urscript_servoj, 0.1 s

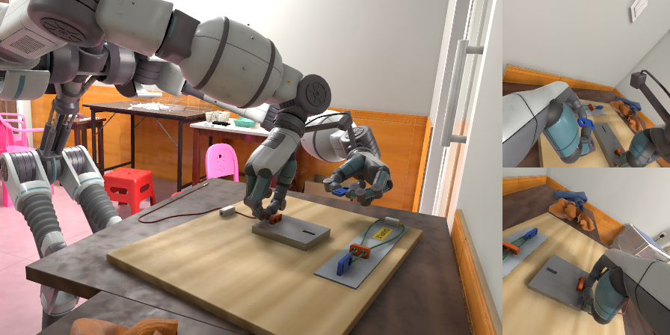R joints 139 8 -116 77 92 -104 153, 814 -8 808, 0 -1 -100, 0 -100 1, 0, tips 25 51 132, 28 70 135, 9 56 79. L joints 97 47 -64 81 128 -34 15, 896 118 847, -14 -92 -37, -99 14 0, 7, tips 25 -37 133, 27 -74 135, 9 -56 78. Torso joints 272. Base. Camera 1256 -577 1078, -63 74 -24, 75 66 6
servoj([2.4276, 0.1418, -2.0202, 1.3454, 1.6000, -1.8174, 2.6781]) # right
rq_move(255) # right
set_thumb([0.025, 0.051, 0.132]) # right
set_index([0.028, 0.070, 0.135]) # right
set_middle([0.009, 0.056, 0.079]) # right
servoj([1.6937, 0.8170, -1.1227, 1.4213, 2.2280, -0.5861, 0.2556]) # left
rq_move(239) # left
set_thumb([0.025, -0.037, 0.133]) # left
set_index([0.027, -0.074, 0.135]) # left
set_middle([0.009, -0.056, 0.078]) # left
set_torso([0.272])
set_base([0.000, 0.000, 0.0000])

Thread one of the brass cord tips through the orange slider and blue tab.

servoj([2.4259, 0.1387, -2.0196, 1.3370, 1.5987, -1.8178, 2.6729]) # right
set_thumb([0.025, 0.055, 0.131]) # right
set_index([0.028, 0.066, 0.133]) # right
rq_move(255) # left
set_thumb([0.025, -0.042, 0.131]) # left
set_index([0.028, -0.069, 0.133]) # left
set_middle([0.009, -0.056, 0.079]) # left
set_base([0.000, 0.000, -0.0001])
